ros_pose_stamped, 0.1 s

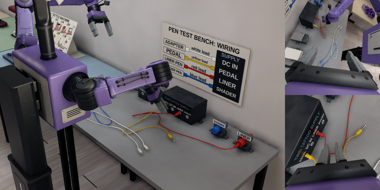R 551 -180 85, 32 -39 -86, -80 -60 -3, 20. L 469 207 406, -11 -66 -74, -97 -11 24, 94. Base. Camera -531 -1237 1023, 58 65 -49, 75 -66 0
right_pose: {position: {x: 0.5511, y: -0.1796, z: 0.0852}, orientation: {x: 0.860, y: -0.436, z: 0.241, w: 0.107}}
right_gripper: {position: 0.0205}
left_pose: {position: {x: 0.4694, y: 0.2072, z: 0.4063}, orientation: {x: 0.722, y: -0.591, z: 0.179, w: 0.312}}
left_gripper: {position: 0.0940}
base: {forward: 0.0000, left: 0.0000, turn_left: 0.000}

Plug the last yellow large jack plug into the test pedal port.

right_pose: {position: {x: 0.5315, y: -0.2097, z: 0.0821}, orientation: {x: 0.760, y: -0.594, z: 0.210, w: 0.157}}
